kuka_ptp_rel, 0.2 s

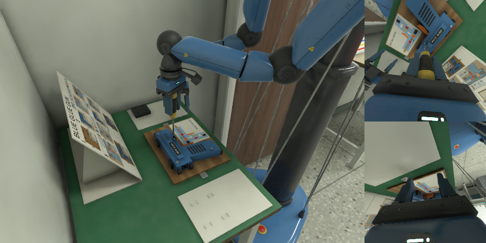R joints 28 -6 82 28 -87 -112, 366 -247 827, 9 49 -87, -98 18 0, 60. L joints -38 20 81 0 -101 -20, 455 -81 970, 0 0 -100, 85 52 0, 30. Torso joints 832. Base. Camera 661 542 1432, -28 -73 -62, -93 37 -1

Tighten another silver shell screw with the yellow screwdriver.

R: PTP_REL {A1 0.01, A2 -0.04, A3 0.06, A4 0.00, A5 -0.01, A6 0.00}
L: PTP_REL {A1 -0.03, A2 0.01, A3 -0.05, A4 -0.03, A5 0.00, A6 25.40}
L: GRIP(0.0)
